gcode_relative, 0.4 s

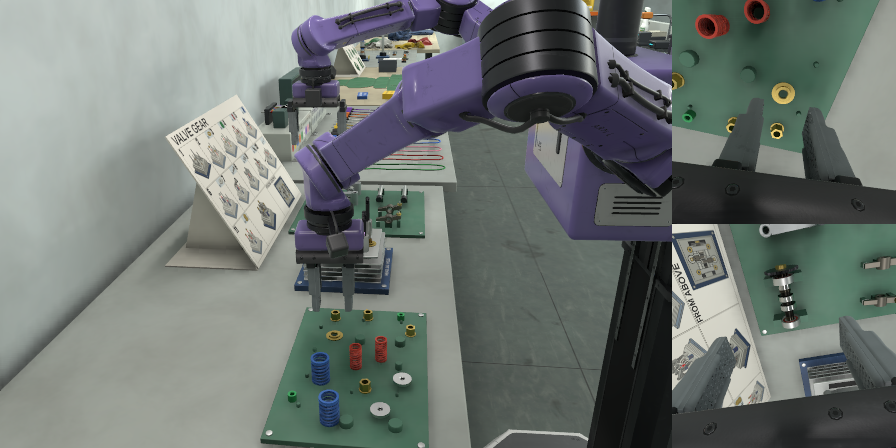R 555 -255 189, 0 0 -100, -100 3 0, 94. L 474 220 63, 0 0 -100, 100 5 0, 37. Base. Camera 379 941 496, 11 -91 -39, -99 -11 -3

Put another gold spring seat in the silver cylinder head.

T2 G91 G1 X-1.3 Y0.5 Z-36.0 A0.3 B-0.4 C13.3 S36.9
